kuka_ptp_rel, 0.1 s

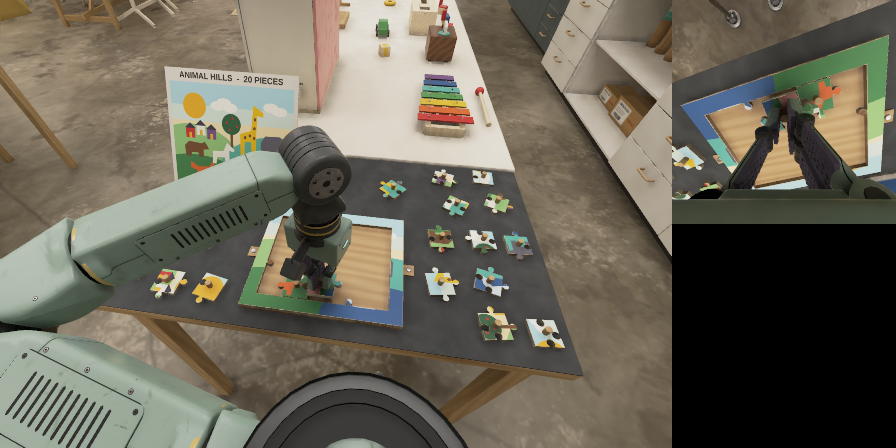R joints -86 92 75 141 77 98 142, 514 79 56, 0 0 -100, 31 95 0, 8. Torso joints 582. Base. Camera 233 12 529, 65 10 -75, 15 -99 0

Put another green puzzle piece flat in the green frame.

PTP_REL {A1 -0.13, A2 -0.26, A3 0.61, A4 0.19, A5 0.62, A6 -0.20, A7 0.04}
GRIP(0.2)
